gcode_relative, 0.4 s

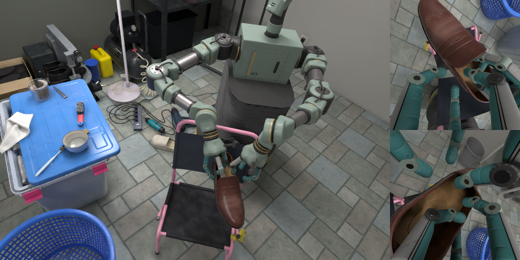R 606 -181 599, 59 38 -71, 60 -80 8, 33, tips 0 13 126, 23 11 146, -28 22 148. L 609 -115 638, 5 -23 -97, 23 -94 23, 39, tips 0 28 147, 23 -14 147, -24 -14 147. Camera 1142 -343 1418, -68 4 -73, -6 99 11

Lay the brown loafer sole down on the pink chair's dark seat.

T1 G91 G1 X0.0 Y0.0 Z0.0 A0.0 B0.0 C0.0 S17.8
T2 G91 G1 X-1.3 Y-5.0 Z-30.3
